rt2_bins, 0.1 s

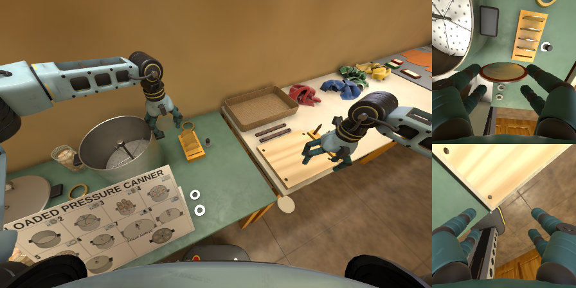R 404 -354 224, 0 0 -100, -27 -96 0, 79, tips 19 -48 131, 19 47 131, -19 47 131, -19 -47 131. L 538 184 251, 0 0 -100, 52 -85 0, 65, tips 18 40 131, 19 -41 131, -19 -36 131, -19 35 131. Base. Head 0 53. Camera 128 -2 684, 60 0 -80, 0 -100 0

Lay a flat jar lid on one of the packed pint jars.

0 128 128 128 128 128 128 73 128 128 128 128 128 128 128 128 128 128 128 128 128 128 128 128 128 128 141 128 128 128 128 128 128 128 128 128 128 128 128 131 134 138 128 128
